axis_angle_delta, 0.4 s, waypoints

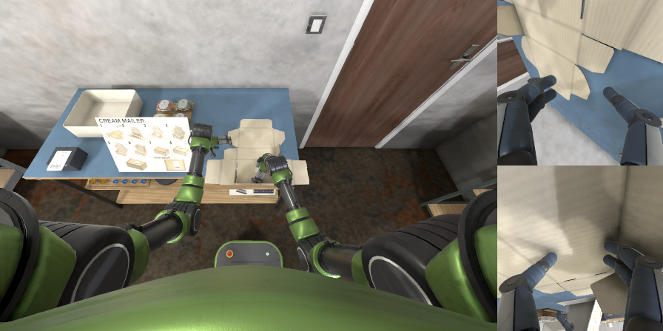R 520 -43 823, 1 37 -93, -98 18 6, 69, tips 0 -44 146, 12 43 147, -12 42 147. L 651 136 891, 41 -49 -77, -5 83 -55, 70, tips 0 44 145, 12 -43 147, -12 -43 146. Base. Head 0 62. Camera 98 0 1696, 47 0 -88, 0 -100 0

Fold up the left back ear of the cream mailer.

right position: -0.3 0.0 0.0; rotation: -0.02 -1.00 0.00 9.0; gripper: 7.0; thumb: 0.0 -0.1 0.0; index: 0.0 0.1 0.0
left position: 0.0 -0.5 -3.0; rotation: -0.04 -0.69 -0.73 0.7; thumb: 0.0 0.0 0.0; index: 0.0 0.0 0.0; middle: 0.0 0.0 0.0
base: 0.0 0.0 0.0
